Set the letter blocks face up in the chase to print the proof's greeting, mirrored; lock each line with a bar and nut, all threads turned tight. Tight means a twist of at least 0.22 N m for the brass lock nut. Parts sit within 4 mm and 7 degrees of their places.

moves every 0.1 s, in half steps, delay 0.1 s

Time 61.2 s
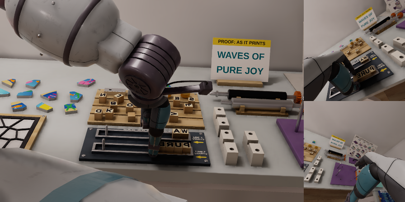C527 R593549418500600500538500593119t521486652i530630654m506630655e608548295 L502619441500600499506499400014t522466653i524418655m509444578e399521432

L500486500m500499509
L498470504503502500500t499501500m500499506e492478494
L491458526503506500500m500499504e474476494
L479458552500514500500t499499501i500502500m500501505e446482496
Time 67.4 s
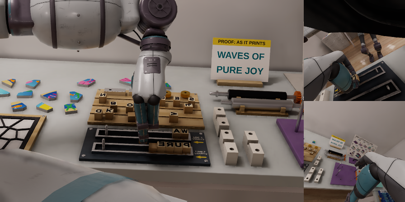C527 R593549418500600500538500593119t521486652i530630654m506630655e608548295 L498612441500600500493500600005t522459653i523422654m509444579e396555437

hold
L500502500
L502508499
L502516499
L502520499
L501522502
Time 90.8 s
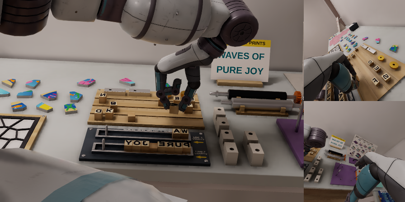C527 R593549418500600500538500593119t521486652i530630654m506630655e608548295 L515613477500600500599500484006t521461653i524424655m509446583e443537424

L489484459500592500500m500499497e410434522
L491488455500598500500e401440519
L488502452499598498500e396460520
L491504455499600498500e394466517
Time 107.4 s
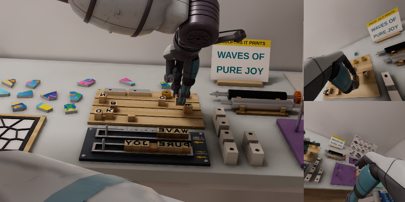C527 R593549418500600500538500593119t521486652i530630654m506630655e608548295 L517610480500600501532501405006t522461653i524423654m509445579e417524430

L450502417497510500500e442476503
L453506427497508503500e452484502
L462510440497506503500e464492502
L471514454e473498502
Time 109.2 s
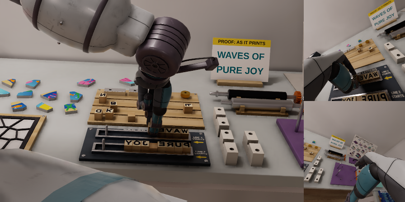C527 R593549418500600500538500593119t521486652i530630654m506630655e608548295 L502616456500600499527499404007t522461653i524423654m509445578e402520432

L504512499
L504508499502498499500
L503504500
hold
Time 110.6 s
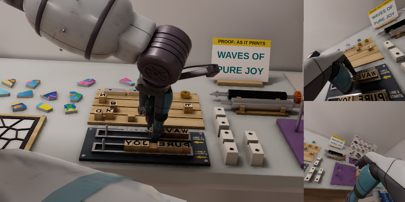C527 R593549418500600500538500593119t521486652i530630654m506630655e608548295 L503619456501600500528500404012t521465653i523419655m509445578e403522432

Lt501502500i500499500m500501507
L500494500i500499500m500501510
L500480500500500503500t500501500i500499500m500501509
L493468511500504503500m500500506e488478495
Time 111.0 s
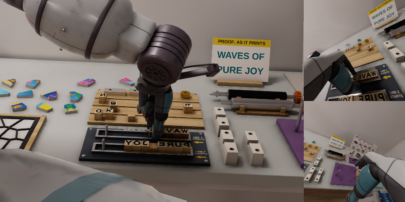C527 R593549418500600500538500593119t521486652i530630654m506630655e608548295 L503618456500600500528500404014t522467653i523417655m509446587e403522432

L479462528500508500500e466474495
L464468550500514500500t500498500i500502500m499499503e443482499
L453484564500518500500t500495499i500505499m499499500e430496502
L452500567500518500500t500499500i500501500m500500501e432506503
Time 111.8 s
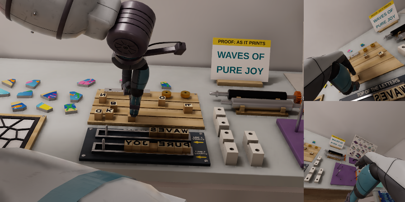C527 R593549418500600500538500593119t521486652i530630654m506630655e608548295 L490613473499600500513500401012t521465653i523419655m508446593e386520432

L497502505
hold
hold
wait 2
L498510507502498499500
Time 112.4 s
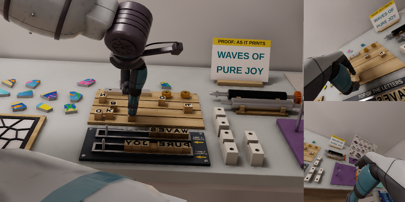C527 R593549418500600500538500593119t521486652i530630654m506630655e608548295 L489614474499600500512500401012t521465653i523419655m508446593e385521432

L495518512500494497500
L495526512
L498526507
L500522503
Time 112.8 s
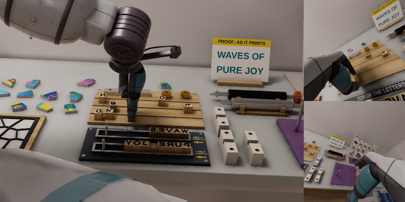C527 R593549418500600500538500593119t521486652i530630654m506630655e608548295 L489617476500600500515500401012t521465653i523419655m508446593e385523433

L501516502t500499500i500501500
L500510500t500496500i500505500e507496499
L500506500e507496499
Lt500496500i501505500
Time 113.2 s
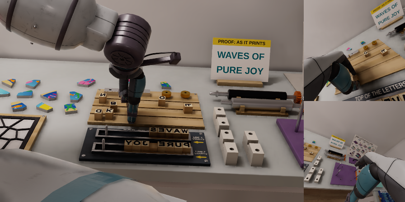C527 R593549418500600500538500593119t521486652i530630654m506630655e608548295 L489620476500600500515500401009t521463653i523421655m508446593e385524433

L502504499500500500500t500499500i501506500
Lt500498499i501505498
Lt501493498i501508497m500500497
L500500500t501488497i501510497m500501496
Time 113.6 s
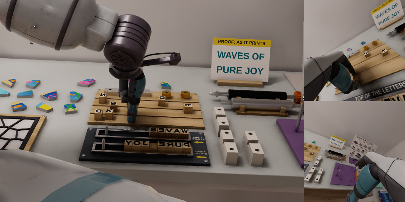C527 R593549418500600500538500593119t521486652i530630654m506630655e608548295 L489620476500600501515501401007t521463653i524423655m508446593e386524433

L498484501m500500496
L499468498m500500496
L506454482500502500500i502510497m500500496
L513450463500506500500m500500496e499466490
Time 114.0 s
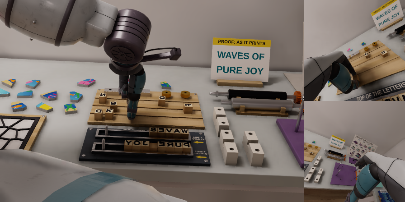C527 R593549418500600500538500593119t521486652i530630654m506630655e608548295 L489617476500600500515500401006t521461653i524424655m508446587e385523433

L524466439500508500500
L531488423500510500500t502489497m500500496
L530508427498510501500
L523514441498508501500i501510497m500500496
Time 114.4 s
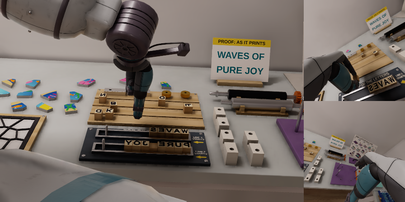C527 R593549418500600500538500593119t521486652i530630654m506630655e608548295 L493611465501600501510501400006t521461653i524424655m509446583e386518431

L514514461e518500500
L509508477500502500500m500499498e513498500
L505502490e507498499
L503502495e503500500
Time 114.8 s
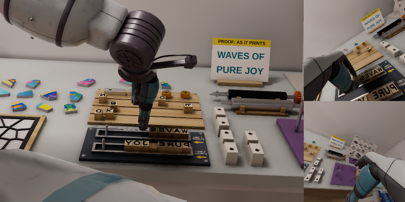C527 R593549418500600500538500593119t521486652i530630654m506630655e608548295 L497613456500600501506501400006t521461653i524424655m509445579e390518432

Le502496499
hold
hold
hold
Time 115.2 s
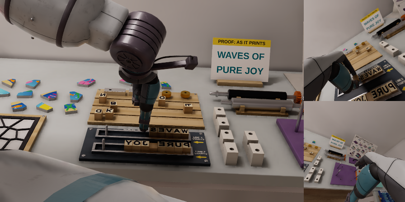C527 R593549418500600500538500593119t521486652i530630654m506630655e608548295 L497613456500600500506500400006t521461653i524424655m509445579e390518431

L498506501
L498512501
L501520502
L501522502
L503520500
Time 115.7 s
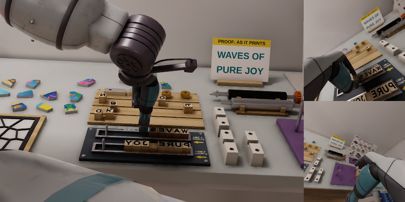C527 R593549418500600500538500593119t521486652i530630654m506630655e608548295 L497615456500600500506500400006t521461653i524424655m509445579e391519432

L503516500
L504510499
L503508500
L503504500
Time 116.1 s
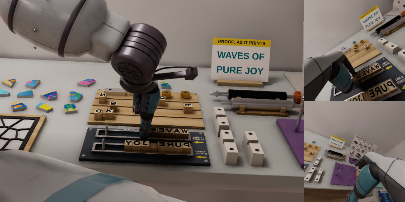C527 R593549418500600500538500593119t521486652i530630654m506630655e608548295 L498619456500600500506500400006t521461653i524424655m509445579e392521432

hold
hold
Lt502492498i501507498
Lt500497499i500503499
Lt500501500i500499500
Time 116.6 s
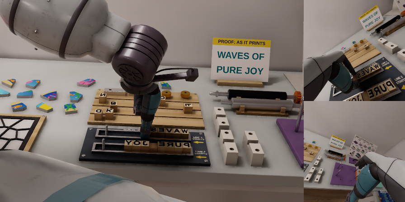C527 R593549418500600500538500593119t521486652i530630654m506630655e608548295 L498619456500600500506500400007t521462653i524424655m509445579e392522433

hold
Lt500501500i500499500
hold
Lt500503500i499497500
Lt500505500i499495500
hold
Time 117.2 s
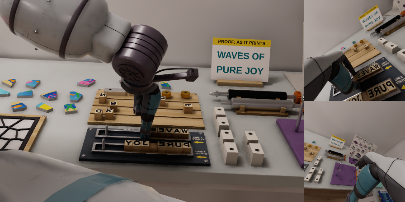C527 R593549418500600500538500593119t521486652i530630654m506630655e608548295 L498619456500600500506500400012t521465653i523420655m509445579e392522433

Lt500501500m500499504
L500498500m500502509
L500486500m500501509
L501474504498500501500m500499505
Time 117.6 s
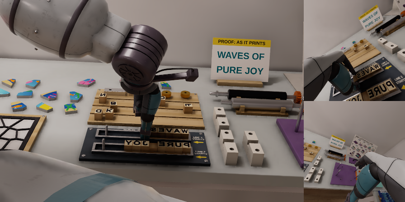C527 R593549418500600500538500593119t521486652i530630654m506630655e608548295 L498619456500600500506500400015t521467653i523417655m509445583e392522433

L504462520m500499504e498480494
L511458541t500499500i500502500m500500505e500480494
L519468571500504500500t500497500i500504500m500501504e504496499
L524486593500506500500t500499500i500501500m500500502e510508502
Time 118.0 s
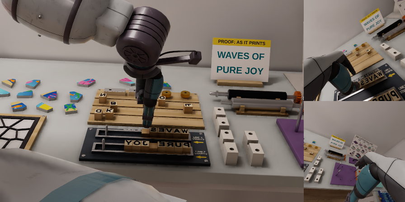C527 R593549418500600500538500593119t521486652i530630654m506630655e608548295 L499611461500600500506500400014t521466653i523418655m509446592e392518432

L527500606499506498500e518520506
L527500606502506499500i500499500e524522506
L525502597502506499500e524526506
L522504587502506499500e524528506
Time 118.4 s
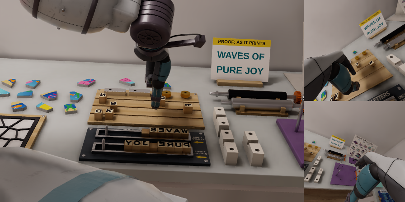C527 R593549418500600500538500593119t521486652i530630654m506630655e608548295 L504611482499600499501499400013t521465653i523418655m509446593e395522433

L519512571502504499500e522526505
L516514555e521520503
L510514536502502499500e515516503
L505508522
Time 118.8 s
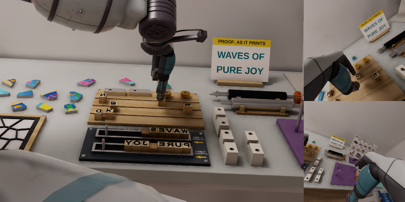C527 R593549418500600500538500593119t521486652i530630654m506630655e608548295 L508613496499600499499499400013t521465653i523418655m509446593e401527434

L502508509
hold
L501500502
hold
L500500500
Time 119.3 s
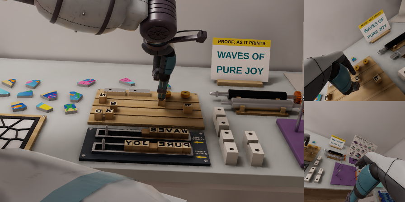C527 R593549418500600500538500593119t521486652i530630654m506630655e608548295 L508614498500600499498499400013t521465653i523418655m509446593e402528434

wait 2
L501506504503502500500
L502514509503504500500
L501522507
L501522504
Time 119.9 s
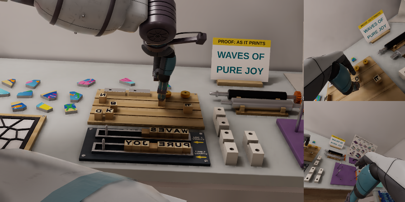C527 R593549418500600500538500593119t521486652i530630654m506630655e608548295 L508614498500600500498500400013t521465653i523418655m509446593e402529434

L501518502
L500512500t500499500i500502500
L500508500t500496500i500505500
Li500505500
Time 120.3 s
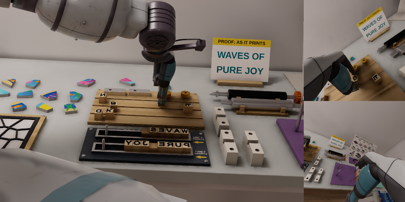C527 R593549418500600500538500593119t521486652i530630654m506630655e608548295 L509619499500600500497500400013t521465653i523419655m509446593e403531434

Lt500496500i501506500
Lt500501500i500502500
Lt501496499i501505498m500500499
Lt501491498i501509497m500501496
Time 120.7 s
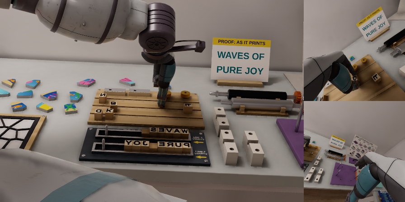C527 R593549418500600500538500593119t521486652i530630654m506630655e608548295 L509619499500600500497500400008t521463653i523423656m509446593e403532434

Lt501488497i502510497
L500486500m500500496
L497472497t501488497i502511497m500500496e493478495
L493454482t501489497m500500496e484464493
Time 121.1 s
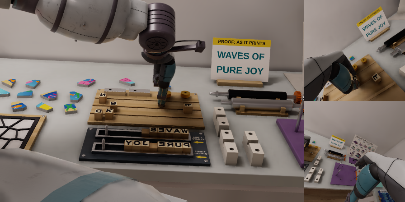C527 R593549418500600500538500593119t521486652i530630654m506630655e608548295 L509619499500600500497500400006t521462653i524424655m509446589e403531434

L485450461m500500496e474462494
L474466430499496498500e461464494
L465488407499494498500m500500496e454472495
L460500395498492501500e455474494
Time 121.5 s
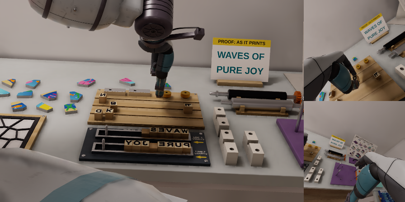C527 R593549418500600500538500593119t521486652i530630654m506630655e608548295 L506610492501600501498501400006t521461653i524424655m509446584e397524433

L459502393498492501500m500500497e459474493
L461502399498494501500t502489497m500499498e469474492
L465504407498494501500
L470510423
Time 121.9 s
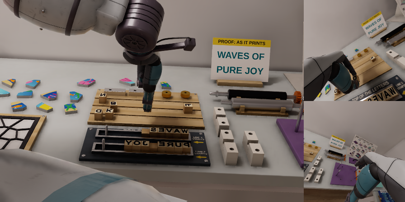C527 R593549418500600500538500593119t521486652i530630654m506630655e608548295 L499610473501600501502501400006t521461653i524424655m509446580e388519432

L478514440497496503500
L485514461e499496498
L493512477
L497506490
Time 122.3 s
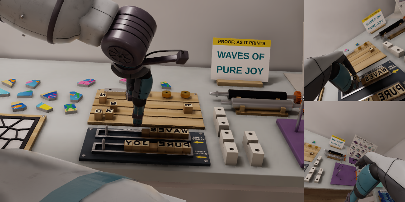C527 R593549418500600500538500593119t521486652i530630654m506630655e608548295 L493612457501600501505501400006t522461653i524424655m509445579e385518431

L498504494
hold
hold
hold
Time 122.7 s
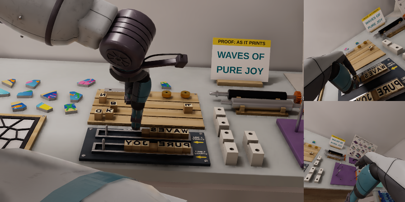C527 R593549418500600500538500593119t521486652i530630654m506630655e608548295 L493613456500600500505500400006t522461653i524424655m509445579e385518431

L502506499500502500500
L502514499
L500520500
L501522502
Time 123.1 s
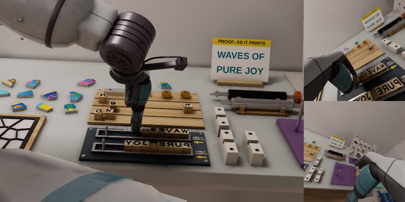C527 R593549418500600500538500593119t521486652i530630654m506630655e608548295 L493614456500600500504500400006t522461653i524424655m509445579e386518431

L501520502
L503516500
L504512499
L504508499
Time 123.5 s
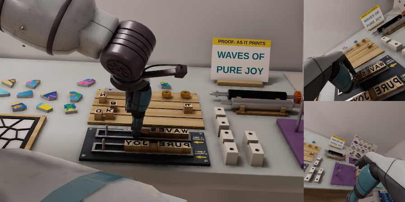C527 R593549418500600500538500593119t521486652i530630654m506630655e608548295 L493618456500600500504500400006t522461653i524424655m509445579e386521432

L503504500
hold
hold
Lt502492498i501508498m500499499
Lt500497499i500503499m500500499
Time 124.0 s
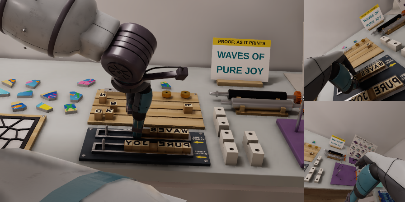C527 R593549418500600500538500593119t521486652i530630654m506630655e608548295 L494619456500600500504500400006t522461653i524424655m509445579e387522433

Lt500501500i500499500m500501500
Lm500501501
Lt500501500i500499500
hold
Lt500503500i499497500
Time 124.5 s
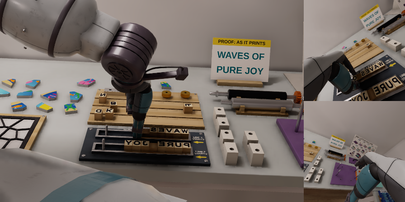C527 R593549418500600500538500593119t521486652i530630654m506630655e608548295 L494619456500600500504500400009t521463653i524422655m509445580e387522433

Lt500505500i499496500
Lt500503500i499496500m500500502
Lt500501500i500497500
Lm500501508
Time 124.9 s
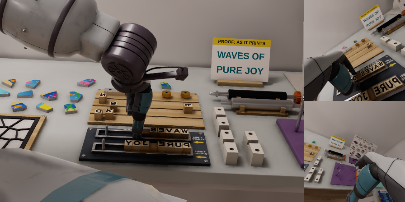C527 R593549418500600500538500593119t521486652i530630654m506630655e608548295 L494619456500600500504500400015t521467653i523418655m509445581e387522433

L500488500i500499500m500500506e497490497
L503474503500502500500m500500507e498482494
L513456512500514500500m500499506e491476492
L525450526500528500500t500499500i500502500m500500505e484480493
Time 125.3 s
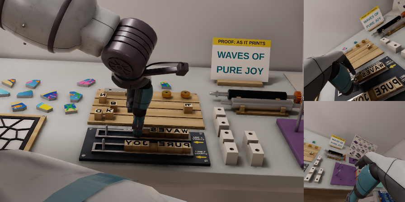C527 R593549418500600500538500593119t521486652i530630654m506630655e608548295 L494616456500600500503500400015t521467653i523417655m509446589e387520432

L541458544500554500500t500498500i500504499e476494497
L551478556500576500500t501494499i501507498m500500498e470512502
L553490562500584500500t500501500i500501500m500500501e474526507
L551498559499580498500t500501501i500497501e488518505
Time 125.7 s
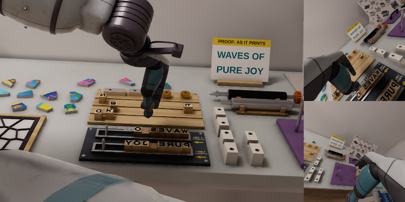C527 R593549418500600500538500593119t521486652i530630654m506630655e608548295 L501609464499600500470500405011t522465653i523421654m509446592e383518431

L548500553500572497500i499497501e500520506
L543498547500564497500e507526508
L538500541499558496500e512546514
L538502541499556496500e516558515
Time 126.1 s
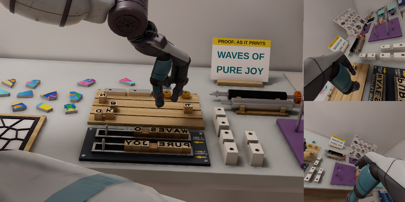C527 R593549418500600500538500593119t521486652i530630654m506630655e608548295 L511608475498600500427499432013t521466654i523419655m509446593e384522433

L536508543500556497500e521586519
L538510541500556497500e531614521
L535514541499552498500e539622514
L531524536499540498500e549600508
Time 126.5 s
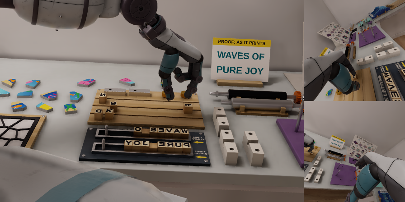C527 R593549418500600500538500593119t521486652i530630654m506630655e608548295 L519608483500600500406500465013t522466654i523419655m509446593e389538436

L529524531502524499500e547564502
L520520520502510499500e531532500
L509512511
L504504505
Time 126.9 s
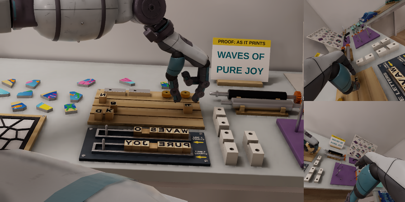C527 R594549418500600500538500593119t521486652i530630654m506630655e608548295 L524614489500600499401500485013t522466654i523419655m509446593e398553437

hold
hold
hold
hold
L504506502501502502500
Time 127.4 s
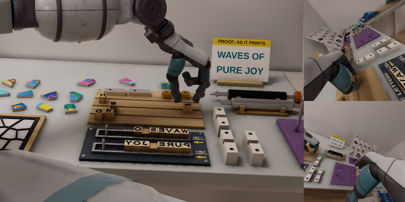C527 R593549418500600500538500593119t521486652i530630654m506630655e608548295 L525614490500600500401500485013t522466654i523419655m509446593e398554437

L508514503
L508522503
L504524505500502500500
L501520502
